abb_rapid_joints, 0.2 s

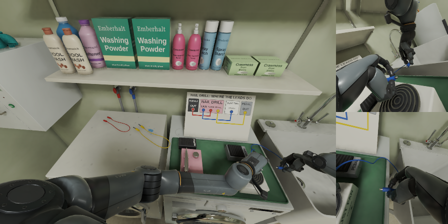R joints 45 79 -72 85 91 -36 34, 575 -433 84, -22 31 -92, 94 -19 -29, 0, tips 19 41 122, 25 63 123, 6 44 75, -13 40 67. L joints 40 -7 -72 54 -40 -28 97, 538 -304 102, 35 -43 -83, -74 42 -53, 1, tips 18 -33 107, 25 -55 109, 6 -45 64, -14 -43 56. Torso joints 790. Base. Camera 130 26 703, 71 23 -66, 31 -95 0
T_ROB_R: MoveAbsJ [45.4,79.1,-72.2,85.5,90.9,-36.4,33.5], vmax, fine, tool0;
T_ROB_R: g_MoveTo 0.0;
T_ROB_R: Set_thumb [19.2,40.6,122.2];
T_ROB_R: Set_index [25.0,63.1,123.3];
T_ROB_R: Set_middle [5.6,43.9,74.8];
T_ROB_R: Set_ring [-13.1,40.5,66.7];
T_ROB_L: MoveAbsJ [40.3,-6.7,-71.6,54.1,-40.5,-28.5,97.3], vmax, fine, tool0;
T_ROB_L: g_MoveTo 0.5;
T_ROB_L: Set_thumb [17.5,-32.7,106.7];
T_ROB_L: Set_index [24.6,-54.9,109.4];
T_ROB_L: Set_middle [5.6,-44.6,64.0];
T_ROB_L: Set_ring [-13.6,-43.1,55.9];
Set_torso [790.5];
Set_base [0.0,0.0,0.0];

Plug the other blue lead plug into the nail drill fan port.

T_ROB_R: MoveAbsJ [43.6,80.5,-73.4,89.3,87.1,-33.6,38.1], vmax, fine, tool0;
T_ROB_R: Set_thumb [22.7,57.0,115.4];
T_ROB_R: Set_index [23.7,49.7,118.5];
T_ROB_R: Set_middle [5.6,43.9,74.1];
T_ROB_R: Set_ring [-13.1,40.5,66.0];
T_ROB_L: MoveAbsJ [39.5,-4.2,-73.3,57.5,-40.3,-30.3,98.2], vmax, fine, tool0;
T_ROB_L: g_MoveTo 0.0;
T_ROB_L: Set_thumb [19.4,-38.5,105.0];
T_ROB_L: Set_index [24.7,-47.4,104.8];
T_ROB_L: Set_middle [5.6,-44.6,63.9];
T_ROB_L: Set_ring [-13.5,-43.2,55.9];
